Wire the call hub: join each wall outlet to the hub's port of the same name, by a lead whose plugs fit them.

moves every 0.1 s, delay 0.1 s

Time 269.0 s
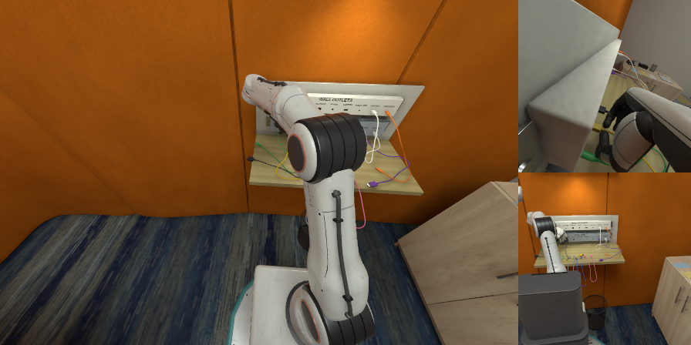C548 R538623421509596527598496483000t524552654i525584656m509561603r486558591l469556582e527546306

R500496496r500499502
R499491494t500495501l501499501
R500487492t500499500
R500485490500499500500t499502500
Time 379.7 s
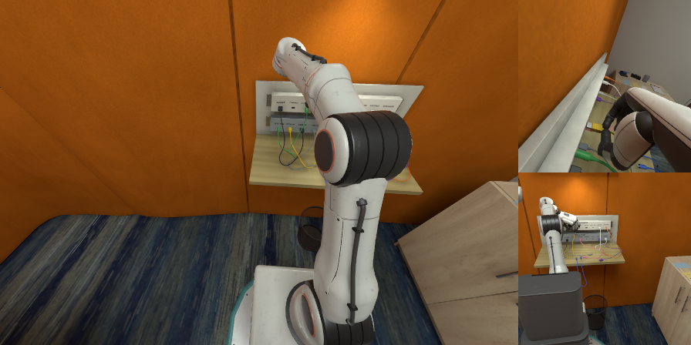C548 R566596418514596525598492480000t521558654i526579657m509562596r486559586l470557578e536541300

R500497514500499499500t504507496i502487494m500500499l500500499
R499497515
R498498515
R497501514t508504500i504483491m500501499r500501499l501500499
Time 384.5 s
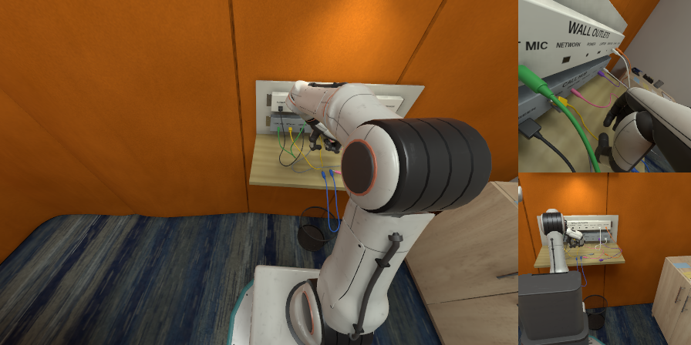C548 R571626395503600505600496503005t524548654i525587657m509561605r486557593l470555585e540535284

R501508499
hold
hold
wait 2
R502506503500504500500
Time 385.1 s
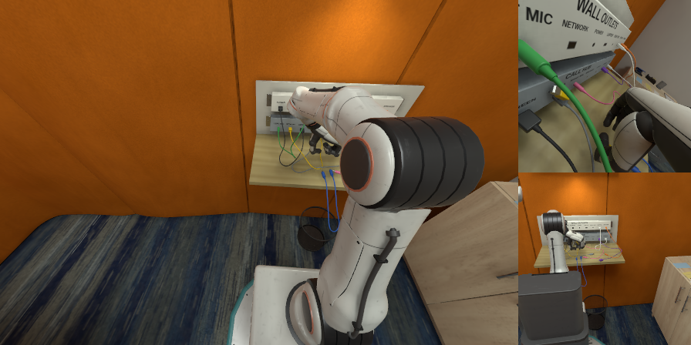C548 R571629395503600504600497505005t524548654i525587657m509561605r486557593l470555585e540535286

R503513506500507500500
R502514506500506500500
R501511503500504500500
R501509501
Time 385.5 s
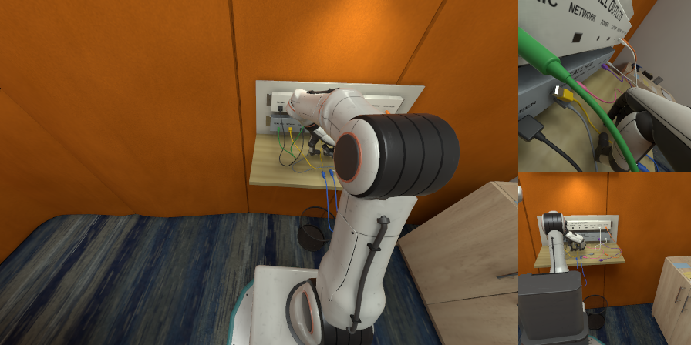C548 R572634397503600503600497498005t524548654i525587657m509561605r486557593l470555585e540537291

R500507500i500499500
R500504499
Ri500499500
Rt501503499i501496498m500500498r500500499l500501498
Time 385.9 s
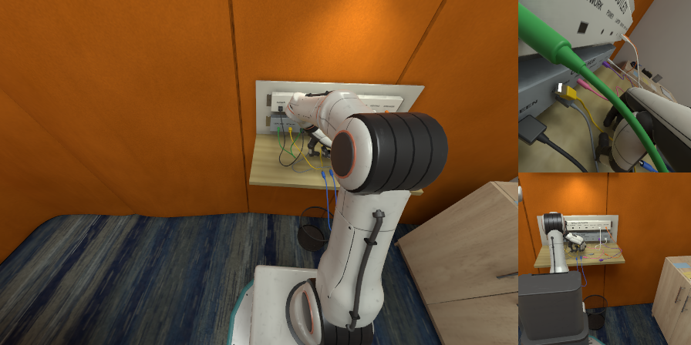C548 R572636398503600503600497496004t524548654i525586656m509561605r486557593l470555585e540538294

Rt501507498i501493497m500500495r500500496l501500496
Rt501508497i501492497l501501496
Rt501506498i501494498m500500495r500500496l501501496
Rt501504499i501496499m500500496r500500496l501501496
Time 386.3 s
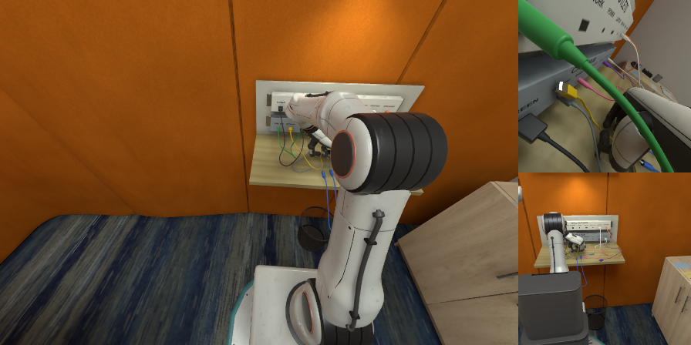C548 R572637398503600503600497497000t525553652i526581654m509561601r486557590l470556582e540538294

Rt500503500i500496500m500500496r500501496
Rt500503500m500500496r499501496l500501497
Rt500504499i500496499m500500496r499501496l500501497
Rt501505499i501495499m500500496r499501496l500501497
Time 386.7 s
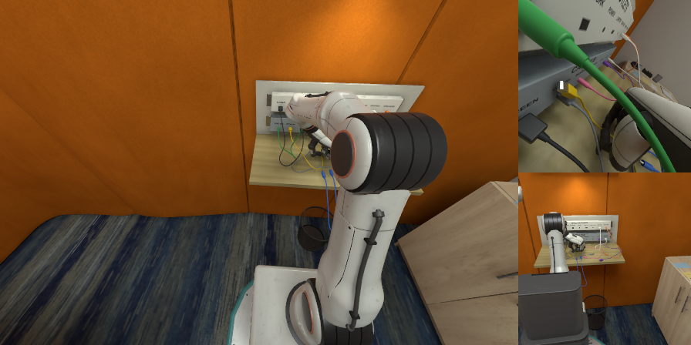C548 R572637398503600503600497497000t525557652i527577654m509561596r487557585l471557577e540538294

Ri501495498m500501497r500501497l500501497
Rt501506498m500502497r500502498
Ri501494498l500501499
Rm500502499r499502499
